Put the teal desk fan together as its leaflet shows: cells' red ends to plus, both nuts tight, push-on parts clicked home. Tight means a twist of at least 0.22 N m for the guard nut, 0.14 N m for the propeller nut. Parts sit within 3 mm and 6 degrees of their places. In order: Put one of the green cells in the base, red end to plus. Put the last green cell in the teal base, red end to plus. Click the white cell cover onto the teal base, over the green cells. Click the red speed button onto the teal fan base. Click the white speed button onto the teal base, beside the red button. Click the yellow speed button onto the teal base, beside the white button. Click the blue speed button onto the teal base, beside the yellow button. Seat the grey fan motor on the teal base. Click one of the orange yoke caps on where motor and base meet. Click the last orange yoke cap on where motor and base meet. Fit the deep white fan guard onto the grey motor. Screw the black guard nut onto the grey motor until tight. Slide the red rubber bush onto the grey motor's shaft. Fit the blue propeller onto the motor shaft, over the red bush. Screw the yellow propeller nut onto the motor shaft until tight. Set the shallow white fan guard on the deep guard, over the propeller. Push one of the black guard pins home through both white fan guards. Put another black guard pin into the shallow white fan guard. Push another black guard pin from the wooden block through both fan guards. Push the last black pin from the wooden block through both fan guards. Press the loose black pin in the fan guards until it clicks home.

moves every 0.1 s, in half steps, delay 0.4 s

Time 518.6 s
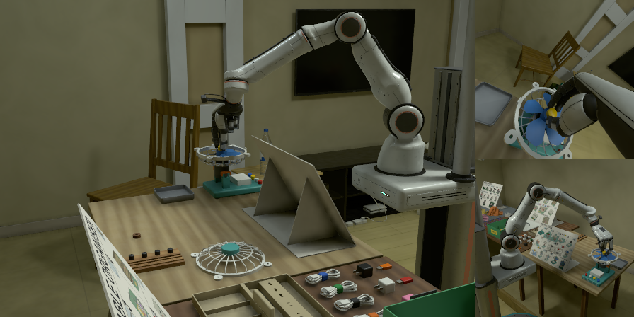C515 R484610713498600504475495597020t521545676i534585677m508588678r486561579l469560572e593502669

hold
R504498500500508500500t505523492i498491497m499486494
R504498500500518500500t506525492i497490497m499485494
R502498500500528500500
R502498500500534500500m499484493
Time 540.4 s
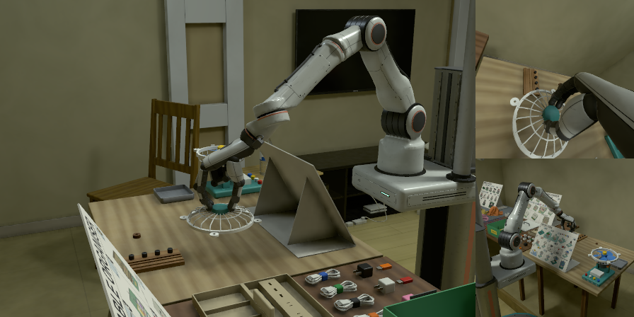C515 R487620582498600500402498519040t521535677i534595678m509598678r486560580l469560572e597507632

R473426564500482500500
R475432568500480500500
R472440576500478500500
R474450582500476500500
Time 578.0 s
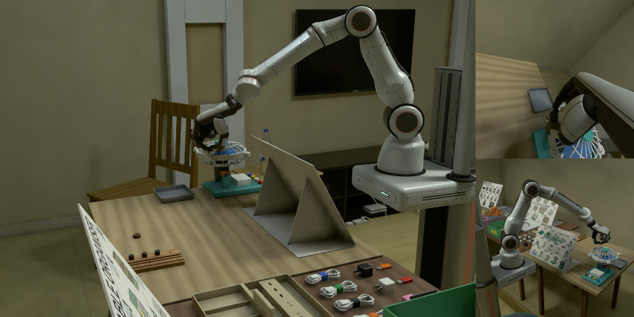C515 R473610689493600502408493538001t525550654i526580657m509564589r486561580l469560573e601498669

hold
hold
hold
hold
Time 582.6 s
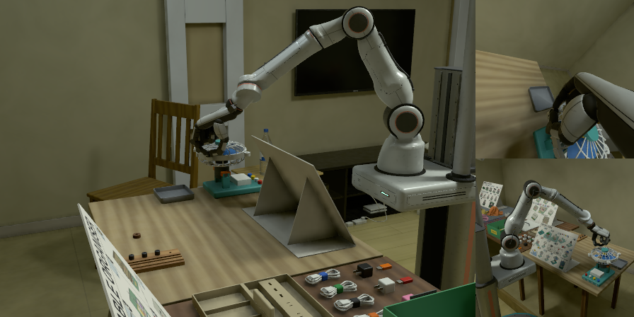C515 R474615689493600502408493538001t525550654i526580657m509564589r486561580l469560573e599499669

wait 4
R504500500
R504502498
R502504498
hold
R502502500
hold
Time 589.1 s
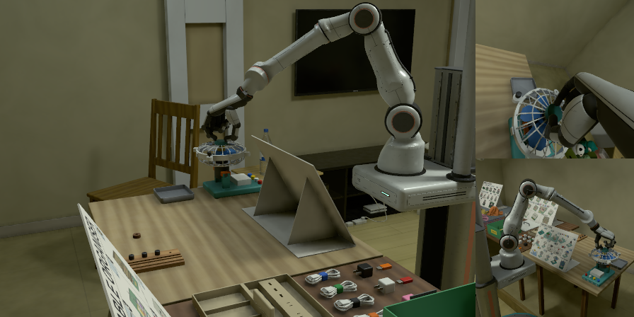C515 R484607713495600502407494537012t524542654i525591656m509561605r486557593l470556584e607496675

Rt501503501i500497500m500500498r500501499l500500499
Rt501506499i501494498m500500495r500500496l500500496
Rt501509498i501491497r500500496l501501496
Rt501508500i501494499m500500495r500500496l501501496
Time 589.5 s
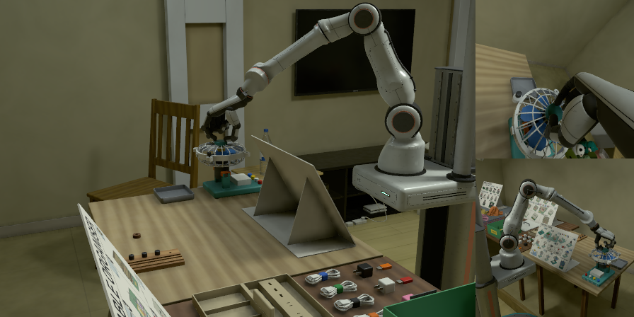C515 R484608713494600502407494537012t524543652i525591655m509561605r486557593l470556584e606496675

R500520500t501505502i500498501m500500496r500500496l501501497
Rt501501503i499502502m500500496r500501496l501501497
Rt501498503i499504502m500500496r500501496l500501497
Rt500495504i499506503m500500496r500501496l500501497
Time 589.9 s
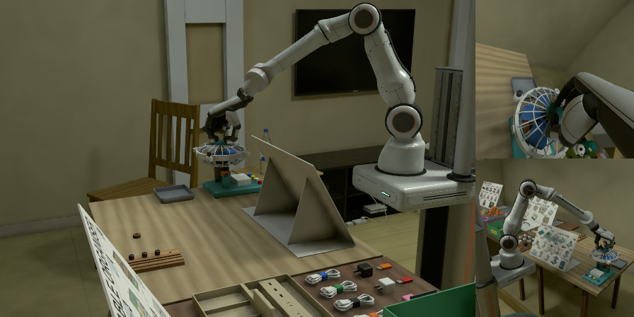C515 R484609713495600502407495537005t524547650i526584652m509561600r486557590l470556581e606496675

Ri499506503m500501497r499501498
R502524500t500495504i499506503m500501501r499501500l500499500
R504526500t500495504m500501504r499501502l500499502
R504530500m500500505r500500504l501499504
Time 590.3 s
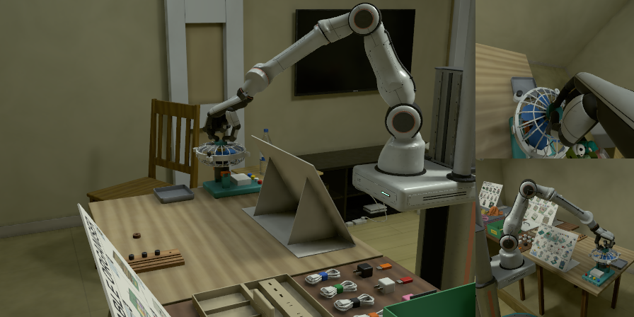C515 R484609713495600502407494537001t524550650i526583653m509561595r486558585l470558577e606496675

R504532500m500500505r500500504l501499504
Rt501495504i499505503r500499504l501499503
R504532500m500500503l500499502
Rr500500502
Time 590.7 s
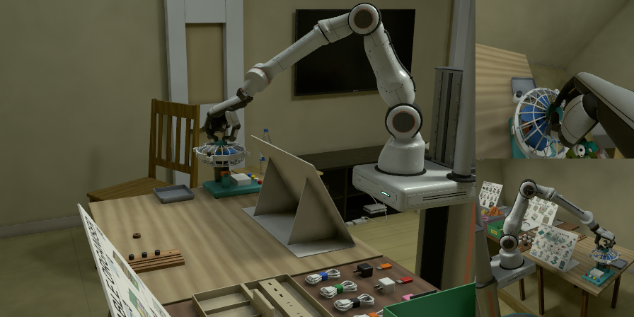C515 R484608713494600502407494537004t524549650i526585653m509562596r486559585l469557577e606496676

Rm499500502l501500501
Rt500494505l501500501
Rm500500502r500500501l501500501
hold
hold
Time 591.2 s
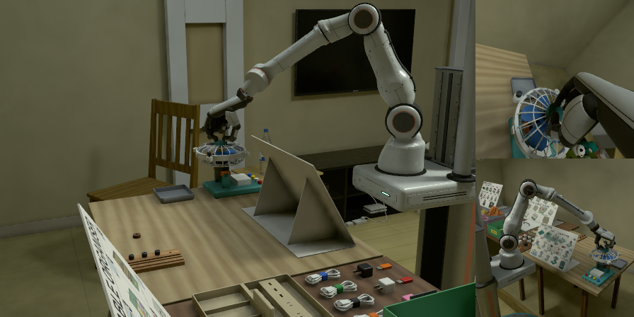C515 R484609713494600502407494537004t524548649i526586653m509562601r486558590l470556581e606496676

R504524500l500500501
R504516500r500500501
R504506500
R506494498
R504482496
R501470492t500503501i500496500
R494474477t501511497i501489497m500500498r500500498l501500498
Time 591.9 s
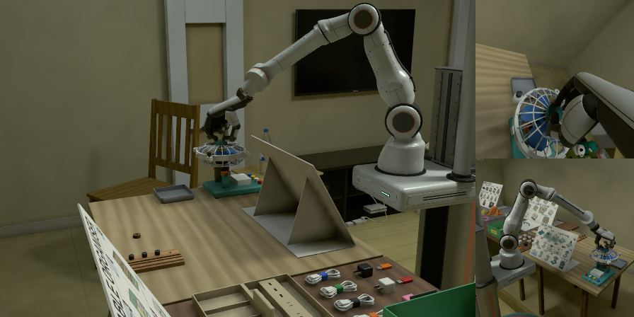C515 R484608713495600502407494537005t524548650i526587653m509562603r486558591l470556583e606496676

R489486463t500504501i500499501m500500503r500499502l501500502
R483498453t500502501i500498501
R482500449i500498502
R484502447t500502500
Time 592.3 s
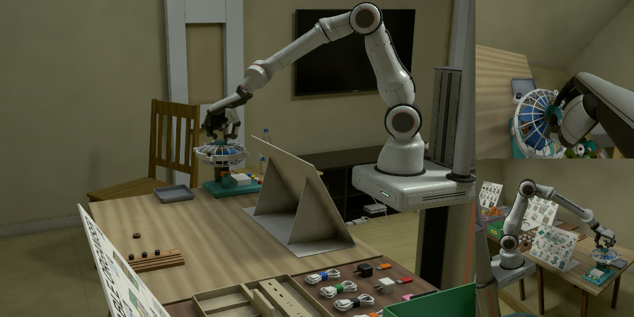C515 R484605712495600502407495538011t524544654i525589656m509562603r486558592l469556583e608495675

R486502451t500504500i501495500
R489502459t500504500i501495500
R492500471t500504500i500495500
Rt500503500i500495500
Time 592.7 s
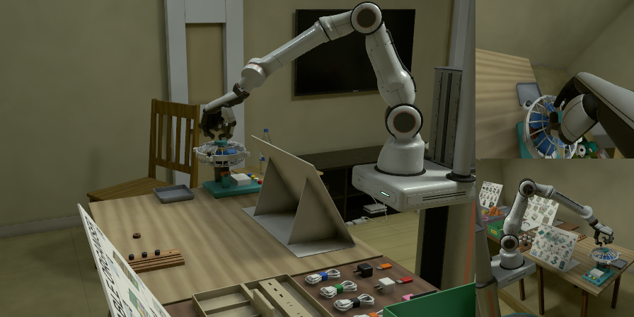C515 R480604703495600502407495538002t524549655i525584657m509562605r486557594l470556585e607495672

Rt500504500i500496500
R502498500500500500500t500504500
R498502496t500504500
R495508490t501505497i502493496m500500497r500501497l500500498
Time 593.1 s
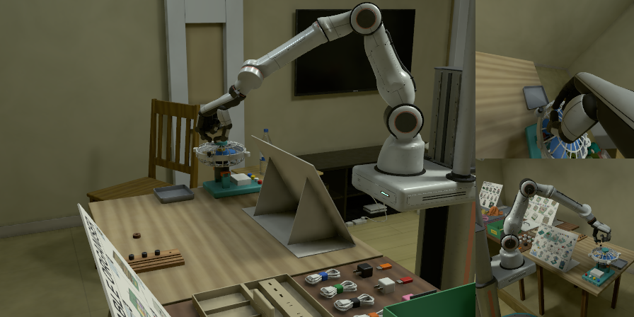C515 R477604694496600502407495538000t525554655i526578657m509562605r486557594l470556585e605496670

R491516483t500501498i501496498m500499495r500500496l501500496
R487518481500500502500t500501499r500500496
R489520485m500500495r500500496l501501496
R495520490r500501497l500501497
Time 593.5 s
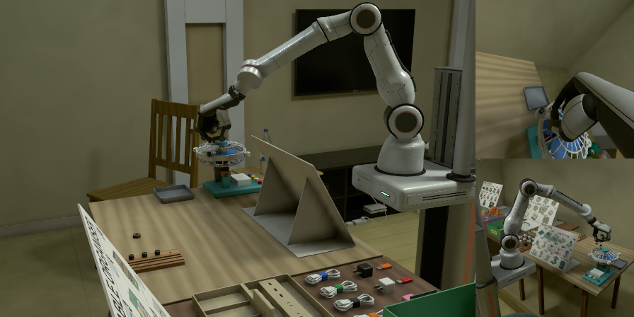C515 R477605693496600502407495538000t524558655i526576658m509562605r486557594l470556585e604496670

R498516494t500502499i500498499m500501497r500501497
R502512498r499501498
R504510500l500500499
R502508500t500501499
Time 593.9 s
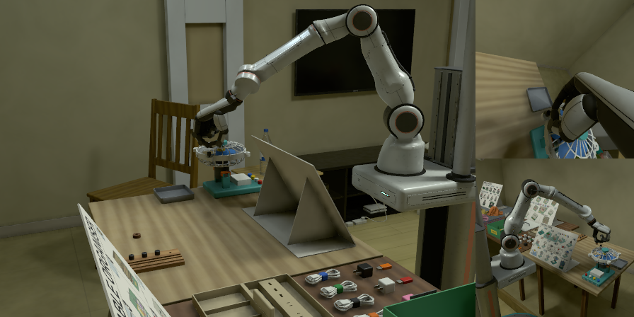C515 R474608690495600502408495538000t524557654i527574657m509561600r486557589l470556581e601498669

R502504500
R502504500t500502499
Rt501511495i502490494
Rt503519491i504482489m500500498r500501499l501501499
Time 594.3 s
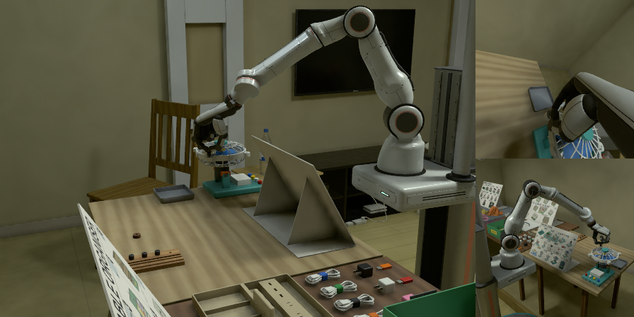C515 R474612689495600502407495538000t524557654i527574657m510562597r486558586l469557578e600498669

Rt503521489i504480487m500500496r500501497l501501497
Rm500500496r500501496
Rm500500496r500501496l500501497
Rm500501497l500501497
